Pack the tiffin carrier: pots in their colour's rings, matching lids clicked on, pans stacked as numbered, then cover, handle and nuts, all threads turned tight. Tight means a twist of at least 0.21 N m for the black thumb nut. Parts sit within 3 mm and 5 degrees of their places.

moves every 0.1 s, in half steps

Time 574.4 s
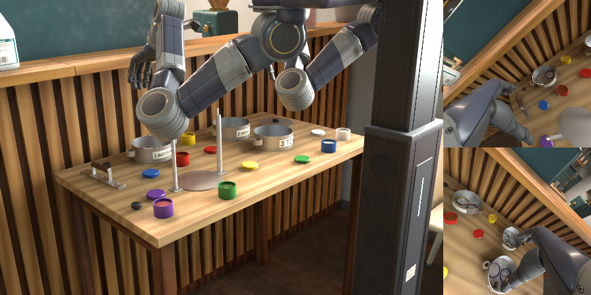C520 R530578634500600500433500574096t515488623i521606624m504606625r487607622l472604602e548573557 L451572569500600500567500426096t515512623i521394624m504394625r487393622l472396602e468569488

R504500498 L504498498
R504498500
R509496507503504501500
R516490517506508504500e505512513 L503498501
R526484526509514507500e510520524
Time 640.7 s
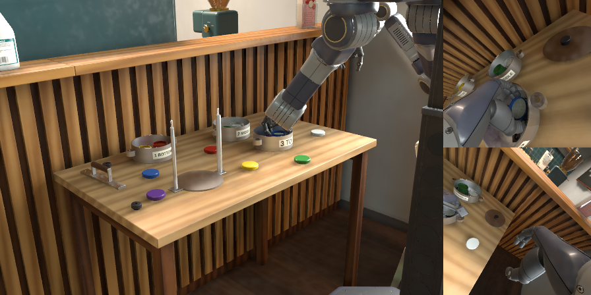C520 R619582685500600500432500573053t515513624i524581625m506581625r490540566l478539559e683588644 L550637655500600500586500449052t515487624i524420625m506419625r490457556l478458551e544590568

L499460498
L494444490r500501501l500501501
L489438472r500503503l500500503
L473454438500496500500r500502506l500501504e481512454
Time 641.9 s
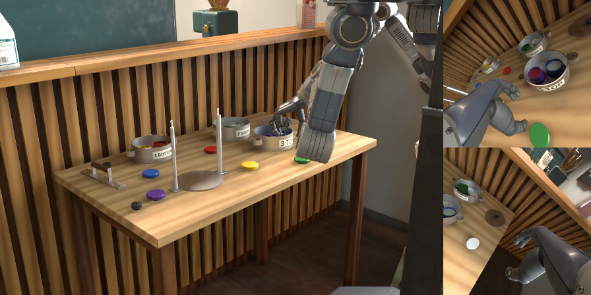C520 R619582685500600500432500573053t515513624i524581625m506581625r490540566l478539559e683588644 L553623613500600501590500456053t515487624i524419625m506419625r490460565l478460559e558603531

L557516460e475492491
L534522473e479494496
L517516484
hold
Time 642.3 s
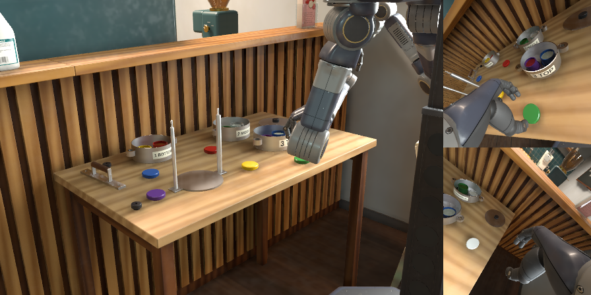C520 R619582685500600500432500573053t515513624i524581625m506581625r490540566l478539559e683588645 L564626606500600501591501458053t515487624i524419625m506419625r490460566l479461560e553602529

hold
L501502497t500501500m500499500
L499518498t500507500i500494500m500494500
L499538498
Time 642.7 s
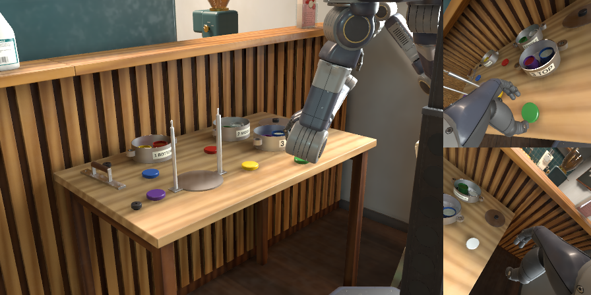C520 R619582685500600500432500573053t515513624i524581625m506581625r490540566l478539559e683588645 L564629606500600500591500458060t515491624i524416625m506416625r490460566l479461560e552601529

L499556498497500499500t500505500i500495500m500495500
L499564498
L499552498
L501532497
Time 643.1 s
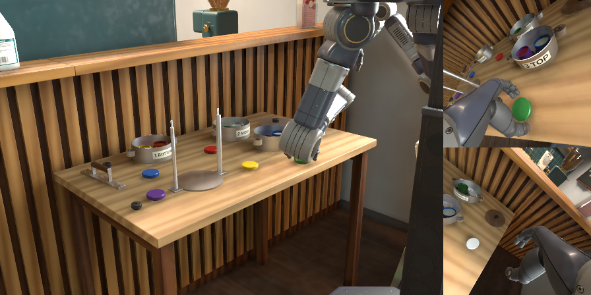C520 R619582685500600500432500573053t515513624i524581625m506581625r490540566l478539559e683588645 L564641606500600499591499459066t515494624i524413625m506413625r490460566l479461560e548600528

L501514497
hold
hold
Lt500495500i500505500m500504500
Lt500487500i500513500m500512500
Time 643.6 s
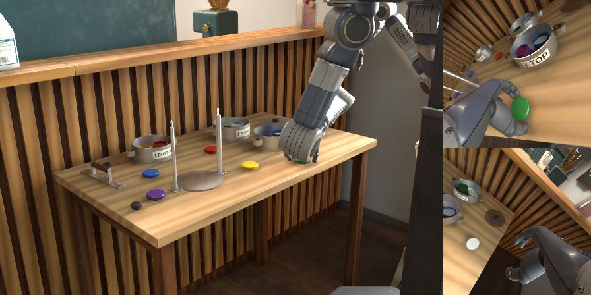C520 R619582685500600500432500573053t515513624i524581625m506581625r490540566l478539559e683588645 L564642606500600499591499459061t515491624i524416625m506415625r490460566l479461560e548599528

Lm500512500
Lt500498500i500502500m500504500
Lt501496500i499500500l500500499
Lt501490499i499503500m500501499r500500497l500500498
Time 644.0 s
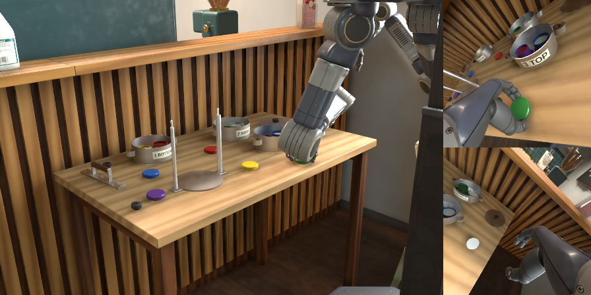C520 R619582685500600500432500573053t515513624i524581625m506581625r490540566l478539559e683588645 L564642606500600499591499458050t515486625i524421625m506421626r490460566l479461559e548599528

L499498498t501486498i499506499m500504498l501500497
L499482498m500505498r500500497
L496460502t500486498i499510499m500508499r500500497l501499497
L483438518500502500500m500508499r500500497
